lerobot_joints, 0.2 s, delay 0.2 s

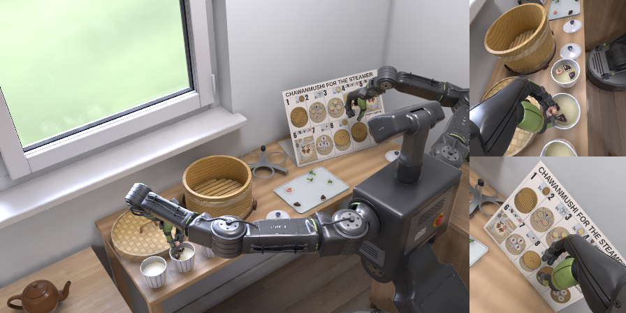R joints 112 74 -91 115 80 -79 43, 462 -327 192, -1 1 -100, 100 -1 -1, 21, tips 16 29 125, 23 65 125, 6 65 125, -10 40 66, -22 39 59. L joints 102 60 -102 44 120 -99 -71, 465 507 102, -30 12 -95, -43 87 25, 17, tips 15 -30 125, 24 -61 126, 7 -61 126, -10 -40 65, -22 -39 58. Torso joints 308. Base. Camera -560 1037 1263, 64 -49 -60, -64 -77 -5
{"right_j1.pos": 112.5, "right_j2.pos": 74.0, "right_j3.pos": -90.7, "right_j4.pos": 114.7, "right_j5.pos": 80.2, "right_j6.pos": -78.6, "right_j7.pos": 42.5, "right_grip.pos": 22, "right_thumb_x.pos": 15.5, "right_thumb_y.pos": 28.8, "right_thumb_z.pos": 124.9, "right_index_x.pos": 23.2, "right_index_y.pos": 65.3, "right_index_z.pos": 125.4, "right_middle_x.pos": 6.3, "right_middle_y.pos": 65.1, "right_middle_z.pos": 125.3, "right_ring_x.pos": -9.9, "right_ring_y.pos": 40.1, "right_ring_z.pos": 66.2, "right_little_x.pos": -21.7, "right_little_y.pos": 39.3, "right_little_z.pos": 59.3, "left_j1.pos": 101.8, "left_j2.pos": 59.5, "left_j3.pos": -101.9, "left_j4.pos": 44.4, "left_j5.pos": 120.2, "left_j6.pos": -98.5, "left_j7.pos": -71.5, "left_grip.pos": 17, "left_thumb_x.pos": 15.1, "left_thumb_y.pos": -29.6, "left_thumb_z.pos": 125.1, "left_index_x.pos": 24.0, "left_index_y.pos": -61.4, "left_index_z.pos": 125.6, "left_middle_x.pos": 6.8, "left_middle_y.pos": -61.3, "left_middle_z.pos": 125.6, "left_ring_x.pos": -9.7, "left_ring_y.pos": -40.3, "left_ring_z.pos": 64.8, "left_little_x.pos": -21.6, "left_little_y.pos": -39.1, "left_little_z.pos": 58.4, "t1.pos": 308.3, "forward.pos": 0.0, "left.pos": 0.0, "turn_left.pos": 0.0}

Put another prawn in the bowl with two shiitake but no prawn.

{"right_j1.pos": 112.5, "right_j2.pos": 74.0, "right_j3.pos": -90.7, "right_j4.pos": 114.8, "right_j5.pos": 80.2, "right_j6.pos": -78.6, "right_j7.pos": 42.6, "right_grip.pos": 23, "right_thumb_x.pos": 15.4, "right_thumb_y.pos": 28.9, "right_thumb_z.pos": 124.9, "right_index_x.pos": 23.2, "right_index_y.pos": 65.8, "right_index_z.pos": 125.5, "right_middle_x.pos": 6.3, "right_middle_y.pos": 65.0, "right_middle_z.pos": 125.3, "right_ring_x.pos": -10.0, "right_ring_y.pos": 40.2, "right_ring_z.pos": 65.8, "right_little_x.pos": -21.3, "right_little_y.pos": 39.3, "right_little_z.pos": 58.9, "left_j1.pos": 101.9, "left_j2.pos": 61.2, "left_j3.pos": -101.7, "left_j4.pos": 47.2, "left_j5.pos": 120.1, "left_j6.pos": -97.9, "left_j7.pos": -70.6, "left_grip.pos": 2, "left_thumb_x.pos": 14.7, "left_thumb_y.pos": -34.6, "left_thumb_z.pos": 123.5, "left_index_x.pos": 23.4, "left_index_y.pos": -60.5, "left_index_z.pos": 124.8, "left_middle_x.pos": 6.8, "left_middle_y.pos": -59.1, "left_middle_z.pos": 124.8, "left_ring_x.pos": -9.7, "left_ring_y.pos": -40.3, "left_ring_z.pos": 64.7, "left_little_x.pos": -20.9, "left_little_y.pos": -39.2, "left_little_z.pos": 58.9, "t1.pos": 308.3, "forward.pos": 0.0, "left.pos": 0.0, "turn_left.pos": 0.0}
